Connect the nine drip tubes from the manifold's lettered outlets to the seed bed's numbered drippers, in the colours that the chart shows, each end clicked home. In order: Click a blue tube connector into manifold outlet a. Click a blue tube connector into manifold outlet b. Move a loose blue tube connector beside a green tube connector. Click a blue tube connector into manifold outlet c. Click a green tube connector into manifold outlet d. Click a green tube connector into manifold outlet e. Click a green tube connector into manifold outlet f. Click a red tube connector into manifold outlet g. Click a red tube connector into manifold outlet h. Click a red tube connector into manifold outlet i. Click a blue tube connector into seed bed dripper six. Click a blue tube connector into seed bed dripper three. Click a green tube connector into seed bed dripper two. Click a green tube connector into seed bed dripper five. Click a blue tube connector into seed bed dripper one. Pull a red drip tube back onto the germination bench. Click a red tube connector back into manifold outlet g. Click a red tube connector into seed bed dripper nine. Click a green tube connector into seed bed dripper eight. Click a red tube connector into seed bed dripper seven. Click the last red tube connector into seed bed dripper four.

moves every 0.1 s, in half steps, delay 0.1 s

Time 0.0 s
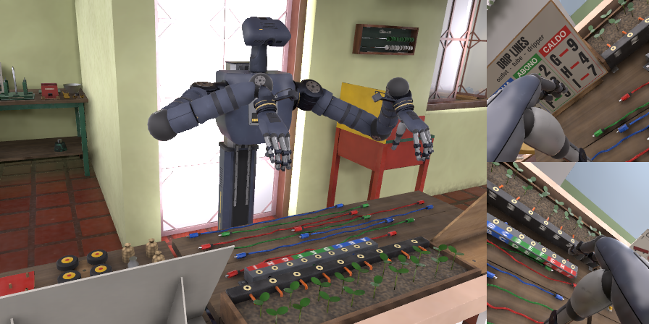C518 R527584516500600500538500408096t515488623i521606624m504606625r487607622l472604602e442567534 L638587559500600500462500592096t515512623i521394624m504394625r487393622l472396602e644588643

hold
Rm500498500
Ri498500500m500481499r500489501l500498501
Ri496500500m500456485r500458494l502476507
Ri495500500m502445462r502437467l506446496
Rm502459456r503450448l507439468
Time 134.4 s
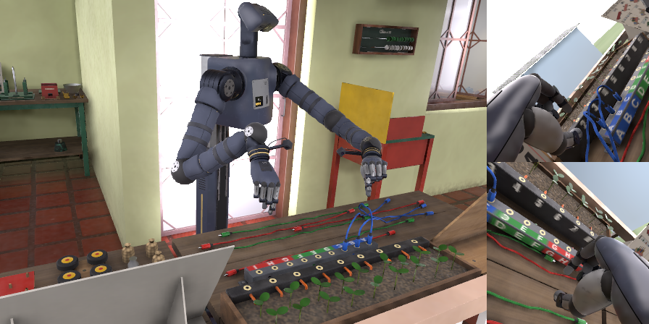C518 R519618507493599489533492406015t515525624i515568625m507543574r490540566l479539560e452614565 L602612532494577436527563573015t515474624i515432625m507456574r490460566l478461560e600585657

R433530536487500537500
R437536535487500538500
R443546534487500538500
R448554530487500537500
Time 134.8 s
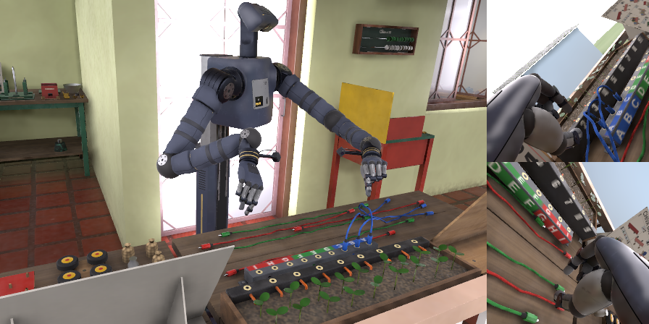C518 R503624515466592479535492407015t515525624i515568625m507543574r490540566l479539560e439610570 L602611532494577436527563573015t515474624i515432625m507456574r490460566l478461560e600585657

R462556522487500537500
R479552516488502534500
R492542508489502530500
R499530504492500523500
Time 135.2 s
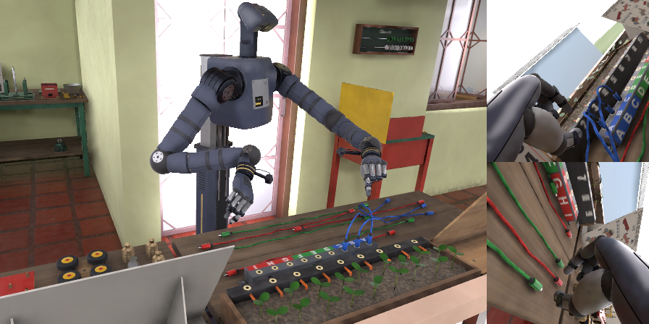C518 R494635520443577471537492407015t515525624i515568625m507543574r490540566l479539560e434609573 L602611532494577436527563573015t515474624i515432625m507456574r490460566l478461560e600585657

R501514502495500514500e510502489
hold
R500500500
hold
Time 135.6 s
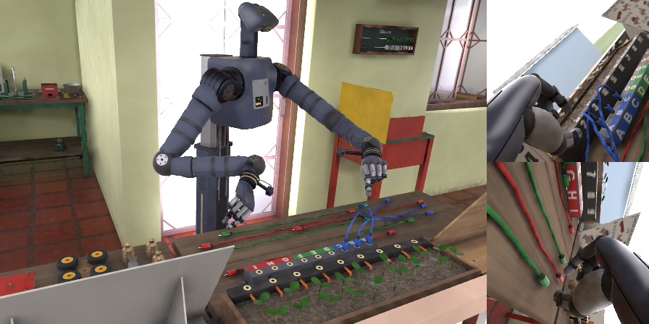C518 R493639520434568468537493408015t515525624i515568625m507543574r490540566l479539560e436610571 L602612532494577436527563573015t515474624i515432625m507456574r490460566l478461560e600585657

R502504499500498500500
R499520502500490500500
R497538503500484500500
R496540501
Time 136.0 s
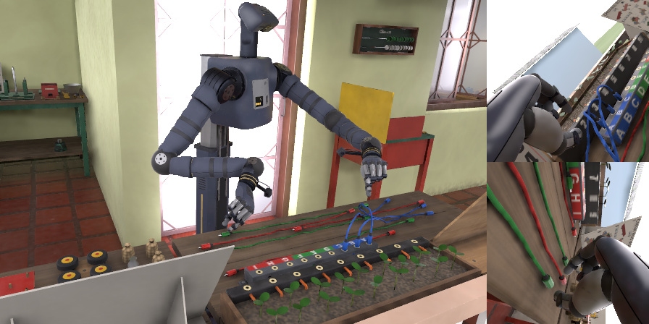C518 R493642520436568465542493410015t515525624i515568625m507543574r490540566l479539560e435609572 L602612532494577436527563573015t515474624i515432625m507456574r490460566l478461560e600585657

R498532501
R501524502
R502518501
R498514501t504500501
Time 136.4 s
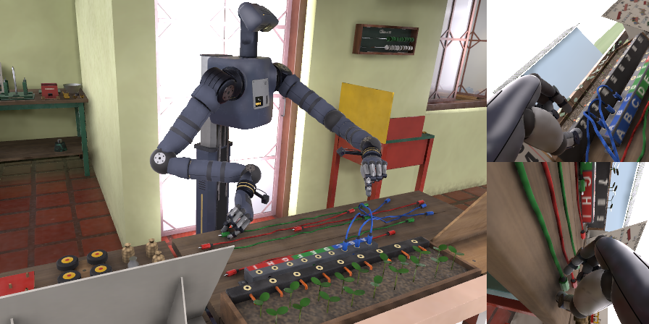C518 R493648521437568463544492411015t511526624i515568625m507543574r490540566l479539560e433609574 L602611532494577436527563573015t515474624i515432625m507456574r490460566l478461560e600585657

R498512499502498499500t505503501i500496500
Rt505504501i501495500
Rt505505501i501494500
Rt505507500i501493500
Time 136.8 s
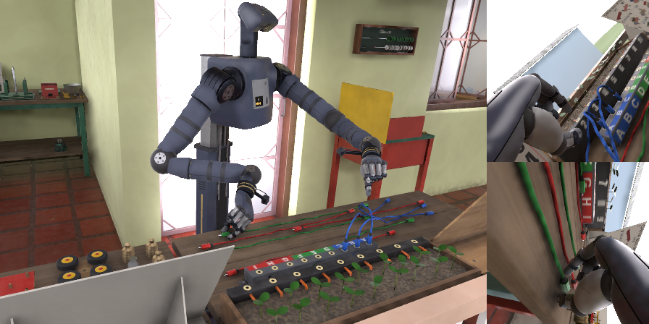C518 R493648520437568462545492411013t510526624i515567626m507543574r490540566l479539560e434609574 L602611532494576436527563573015t515474624i515432625m507456574r490460566l478461560e600585657

Rt505508500i501492500
Rt505508499i501491499
Rt505507500i502489499
Rt504506500i501488499
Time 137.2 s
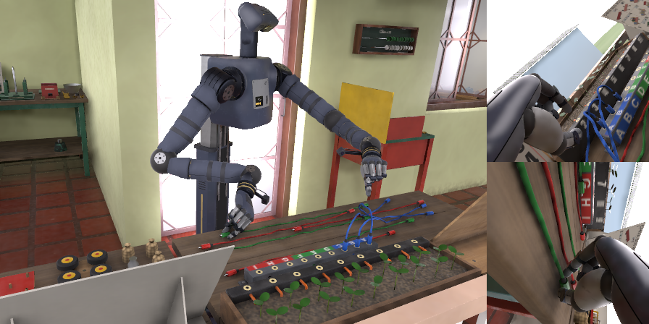C518 R494648520437568461545491411006t511533624i515564627m507543575r490540566l479539560e434609574 L602611532494576436527563573015t515474624i515432625m507456574r490460566l478461560e600585657

R494514502t504505500i502488498
Rt504506500i502488498
Rt504503499i502487497
Rt504508497i503482495m500500498r500500499l500500499
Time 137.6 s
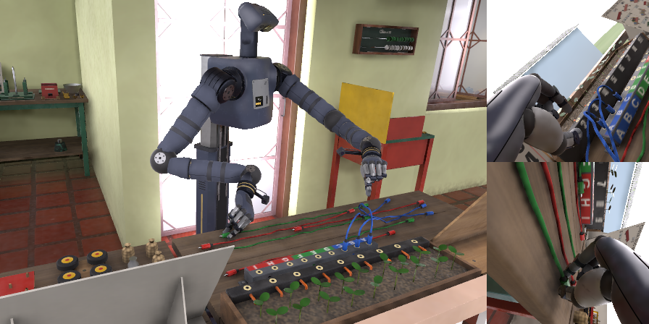C518 R494648520437568461545491411001t511536625i515562628m507543575r490540566l479539560e434609574 L602611532494576436527563573015t515474624i515432625m507456574r490460566l478461560e600585657

Rt505512495i504478493m500500497r500500497l501500497
Rt504514495i504476492m500500497 L499500498
Rt504513496m500500497r500500497l501500497
Rm500500497r500500497l501500498
Rm500500497l500500498
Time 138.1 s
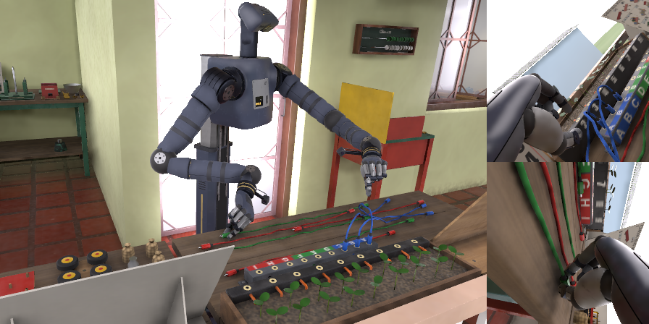C518 R494648520438568461545491411000t512538624i515561628m507543571r490540563l479539557e433609574 L602611532494576436527563573015t515474624i515432625m507456574r490460566l478461560e600585657

Rt503512496m500500497r500500497l500500498
hold
Rm500500497r500501497l500501498
R493508504507502496500
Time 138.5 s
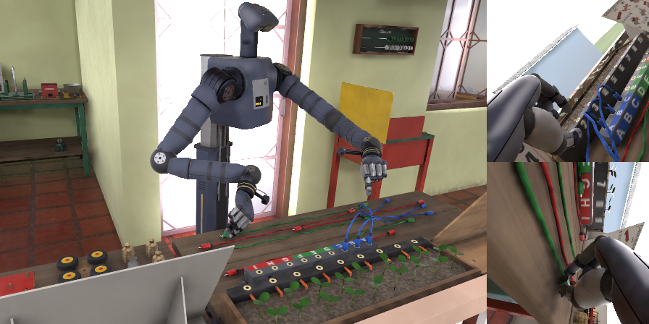C518 R494648520438568461545491411000t512538624i515561628m507543567r490540559l479540554e433609574 L602611532494576436527563573015t515474624i515432625m507456574r490460566l478461560e600585657

R493496504510502489500t503513496i504475492m500500497r500501498l500501498
R499478502513502480500l500501498
R511454501516502473500t503513496i504479493m500501498r499501499e482484496
R527440501514502467500t502511497i502487496l500501499e496490491
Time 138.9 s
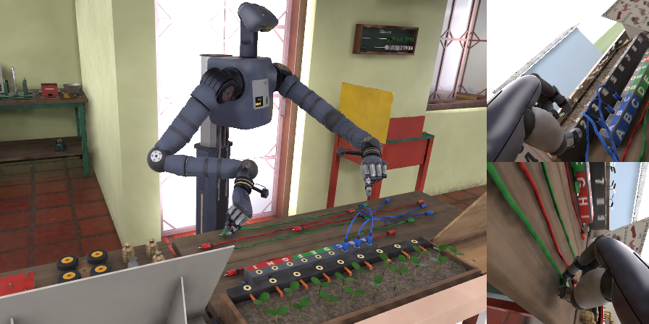C518 R494645520445577467543492410001t512534625i516557627m507543564r490541557l478541552e431607575 L602611532494577436527563573015t515474624i515432625m507456574r490460566l478461560e600585657

R547442498514502467500t503510498i502489497r500502499
R562450492516502467500m500500501r500501500l500500501
R571460485516502467500t503512497r500501501
R573470479516502465500
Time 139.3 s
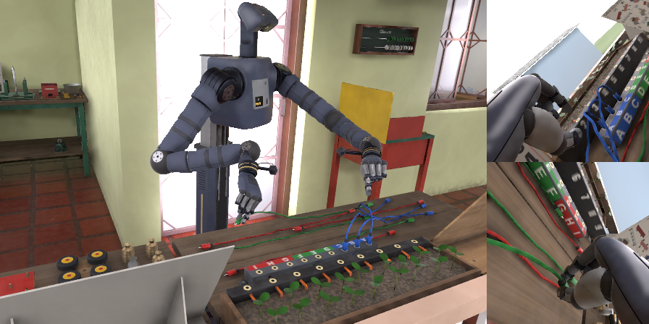C518 R506633520467592478540492409002t512533625i516556627m507544564r490542557l478542552e434608572 L602611532494577436527563573015t515474624i515432625m507456574r490460566l478461560e600585657

R573478472514502465500
R573482470514502465500t503513496m500500501
R572484466514502465500e553514482
R571486463516502465500t503515495i501488496
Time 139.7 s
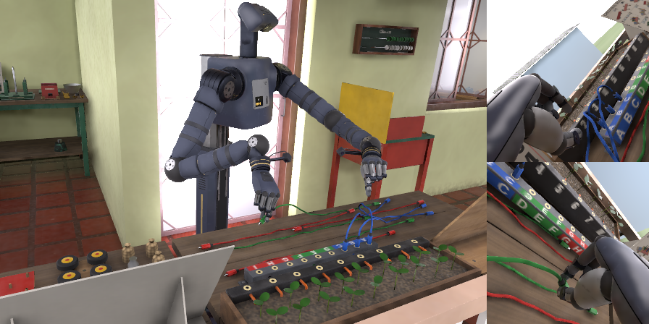C518 R523629514492599489536492407002t512533625i516556627m507544565r490543558l478542552e447614569 L602611532494577436527563573015t515474624i515432625m507456574r490460566l478461560e600585657

R570490461516502465500t504517495i502487496m500501499r500500499l501500499
R570492459514502465500t503518494i502485495m500501498
R569494457514502465500t504518494i503483494
R567496455514502465500i503481493r500501499
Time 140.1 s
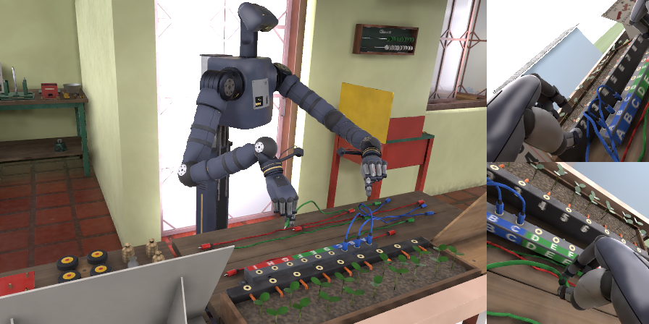C518 R540627506517598500533494406002t512535625i516558627m507545564r490543557l479541551e459616565 L602611532494577436527563573015t515474624i515432625m507456574r490460566l478461560e600585657

R564498452514502465500
R563502450514502465500
R563508448514502465500
R557514450514502465500
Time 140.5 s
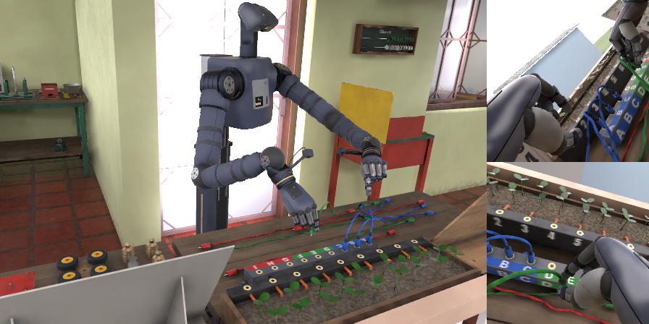C518 R556626495542590511531497405001t512535625i517557627m507545563r490543556l479542551e471617563 L602611532494577436527563573015t515474624i515432625m507456574r490460566l478461560e600585657

R545522457514502465500
R527530470512504468500
R512530482510504475500
R502524493508502481500
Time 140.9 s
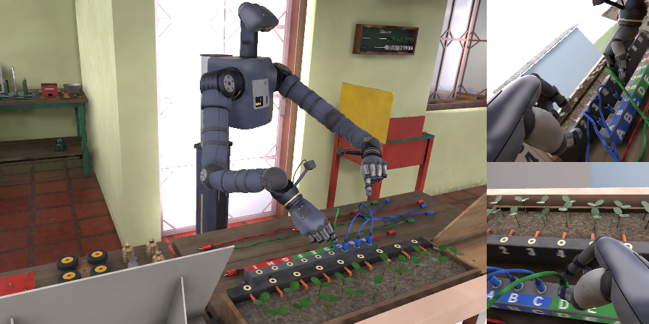C518 R565631487563575519529500404001t512535625i517557627m507545563r490543556l479542551e479617562 L602612532494577436527563573015t515474624i515432625m507456574r490460566l478461560e600585657

Rt504516495i502484495
R498504501t504512497i501488497m500500499
Rt504510498i501489497m500499500
Rt504511497m500499501r500499501l500500501
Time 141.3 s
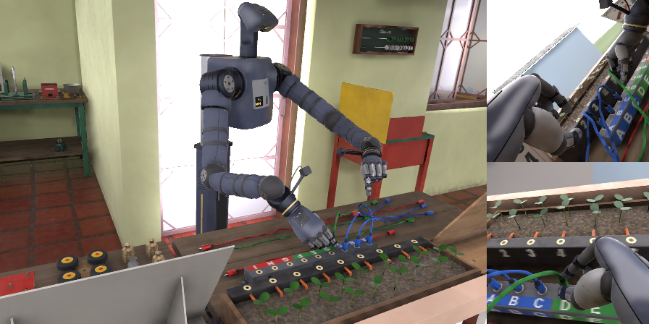C518 R565633487568571520528500404002t512535625i516558627m507545563r490543556l479542551e479618563 L602611532494577436527563573015t515474624i515432625m507456574r490460566l478461560e600585657

hold
Rm500500502
hold
hold
hold
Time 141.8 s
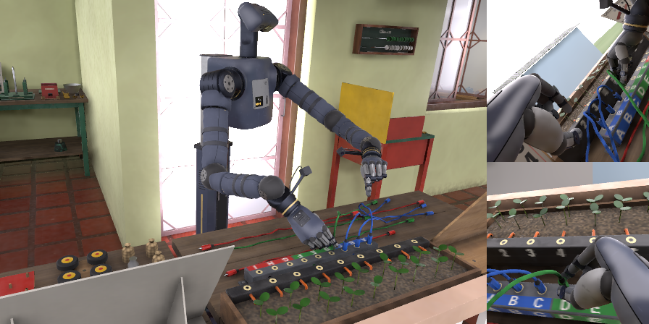C518 R565633487568571520528500404002t513534625i516558627m507544565r490542557l478542552e479618563 L602611532494577436527563573015t515474624i515432625m507456574r490460566l478461560e600585657

R498500501501500502500
R496502501499500504500t503513496
R498504501499500504500i502488496m500500499
R499508502
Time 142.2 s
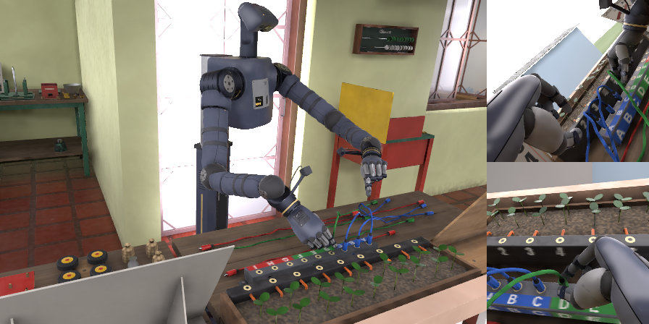C518 R565633487566572520528501404002t513535625i516558627m507544565r490542557l478542552e479618563 L602611532494577436527563573015t515474624i515432625m507456574r490460566l478461560e600585657

R500510500498500501500
R500510500
R500508500t501514496i501487496r500500499l500500499
Rt501515495i501485495m500500499
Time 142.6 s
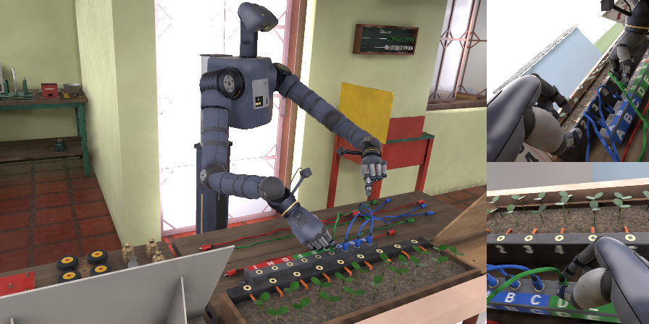C518 R565635487566573519528500404001t514535625i517558627m507544564r490542557l478542552e479618563 L602611532494577436527563573015t515474624i515432625m507456574r490460566l478461560e600585657

R500506500t501517494i502483495r499501499
Rt502519494i503481494m500501499
Rt502520493i504479493
Ri504477492
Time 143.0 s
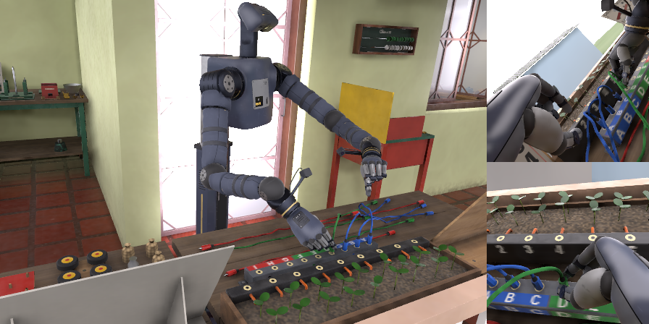C518 R565635487566573519528500404001t514536625i516558627m507545563r489543556l478542551e479618563 L602611532494577436527563573015t515474624i515432625m507456574r490460566l478461560e600585657

hold
hold
hold
hold
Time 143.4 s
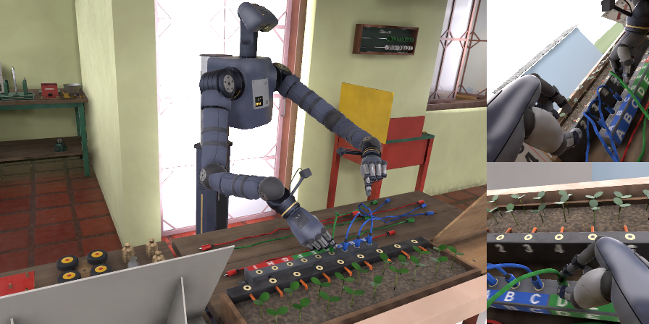C518 R565635487566573519528500404001t514535625i520557627m507545563r489543556l478542551e478618564 L602611532494577436527563573015t515474624i515432625m507456574r490460566l478461560e600585657

R501508498498500499500t504530486i502470486
R501512498496500499500t505536482i503464481
R499520498494500500500i504463481
R498526501492500500500
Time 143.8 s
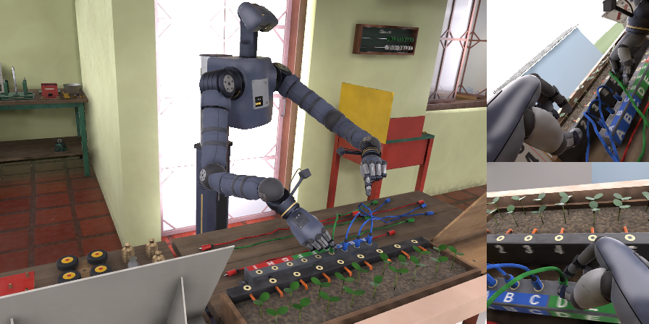C518 R565635487567573517528497404000t513536624i516557627m507545563r489543556l478542551e478618564 L602611532494576436527563573015t515474624i515432625m507456574r490460566l478461560e600585657

R497532503491500498500
R497536505494500500500
R499534502496500501500
Rt504533483i507460478
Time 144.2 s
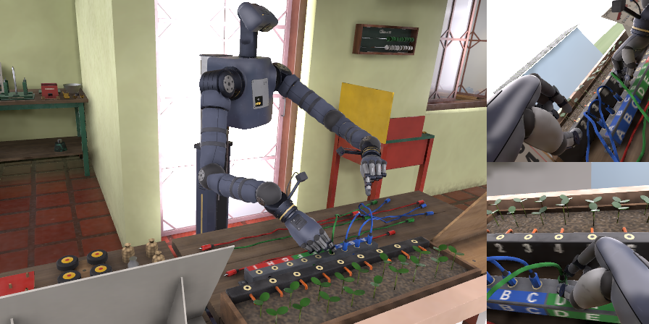C518 R564637487569572512528490405000t515537624i517558627m507545563r489543556l478542551e477619567 L602611533494576436527563573015t515474624i515432625m507456574r490460566l478461560e600585657

hold
hold
hold
hold
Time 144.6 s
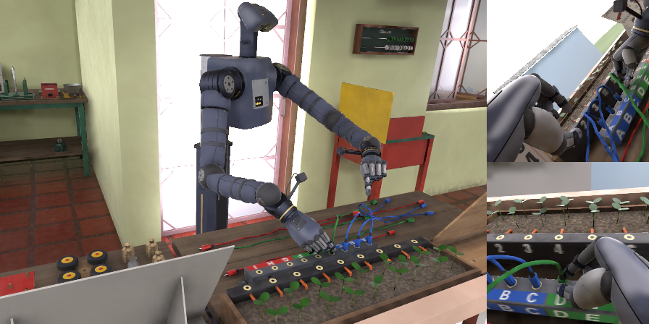C518 R564637487569571512528489405000t516537624i517558627m507545563r489543556l478542551e477620567 L602611533494576436527563573015t515474624i515432625m507456574r490460566l478461560e600585657

hold
R500518500508500506500
R501508498512500507500t502526489i505468486
R501504498512498505500t501509498i501489497
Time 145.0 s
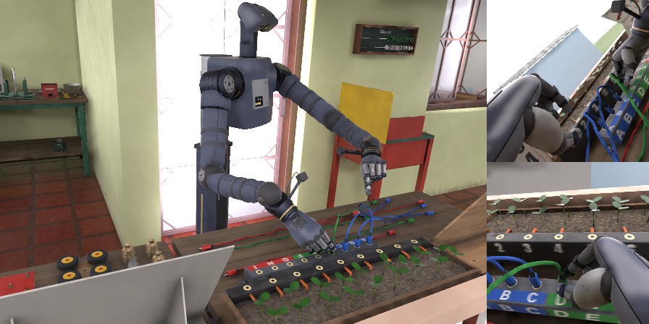C518 R565637487568572514528492404000t516537624i517558627m507545563r489543556l478542551e477619566 L602611532494576436527563573015t515474624i515432625m507456574r490460566l478461560e600585657

R501500498509498504500t501500500i500501500
R501500498505500503500t501499500i500502500
Rt501498499i500503500
R500500500t501497499i500504499
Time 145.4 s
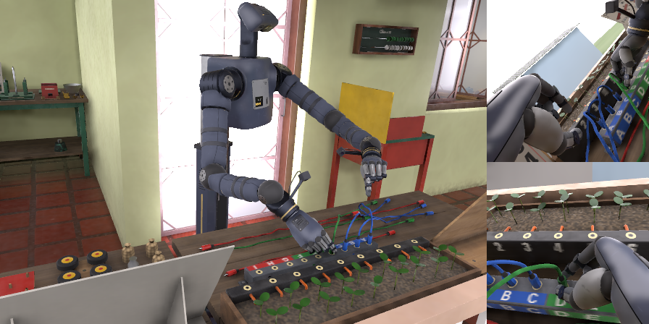C518 R565637487566573518529497404004t516534625i516560627m507545563r489543556l478542551e478618564 L602611532494577436527563573015t515474624i515432625m507456574r490460566l478461560e600585657

Rt500490499i499511498m500500503r500500503l500500502
Rt500489500i499508498m500498507r500498506l500499503
Rt499494500i499505499m500497506r500499504l501497504
Rt499500501i499500500m499499507r501497504l501498505
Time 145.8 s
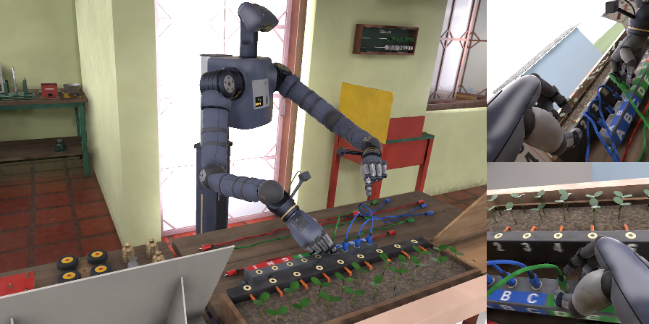C518 R565637486566573518529497404017t516524624i516569625m507544568r490542560l478541554e478618564 L602611532494577436527563573015t515474624i515432625m507456574r490460566l478461560e600585657

Rm499500505r501498504l500500503
Rm500500502l500501503
Rt500501500i500499500m500501502r500500502l501500502
Rr500501502l501499502
Ri500499500
